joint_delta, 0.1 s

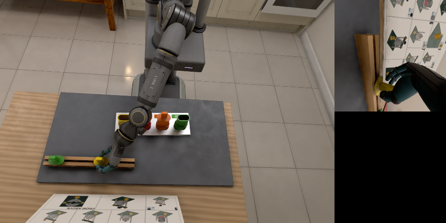R joints -7 50 -26 78 -69 15 41, 655 -217 64, 5 -75 -66, 100 5 2, 25, tips 12 21 104, 20 59 105, 5 58 105. Torso joints 495. Base. Camera 805 -59 782, -44 8 -90, -2 100 10

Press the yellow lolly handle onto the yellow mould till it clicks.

R487501479513479477520492t500505500i500496500m500495500 B500500500
